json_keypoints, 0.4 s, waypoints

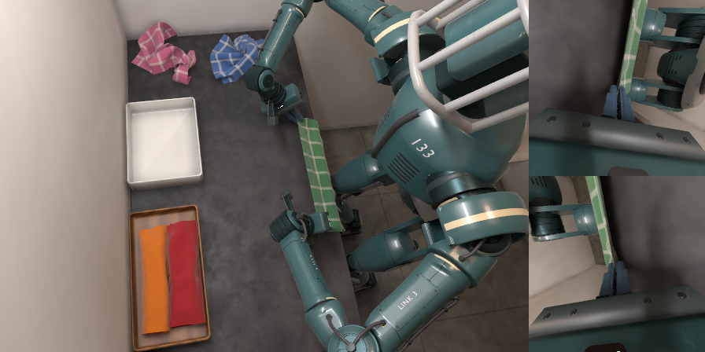R 249 -256 36, -58 13 -80, 81 4 -58, 3. L 253 76 34, -56 -21 -80, -82 7 56, 3. Camera 511 372 1063, -12 -40 -91, -99 15 6
{"right": {"points": [319.3, -271.7, 132.8, 240.2, -256.5, 43.0, 258.6, -255.6, 29.8]}, "left": {"points": [320.2, 100.4, 130.6, 243.4, 76.3, 40.9, 262.3, 74.7, 28.0]}}

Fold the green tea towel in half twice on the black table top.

{"right": {"points": [342.5, -271.5, 131.0, 265.5, -256.4, 39.5, 283.2, -255.5, 27.3]}, "left": {"points": [344.1, 100.5, 129.3, 267.7, 76.8, 38.9, 288.7, 75.2, 25.1]}}
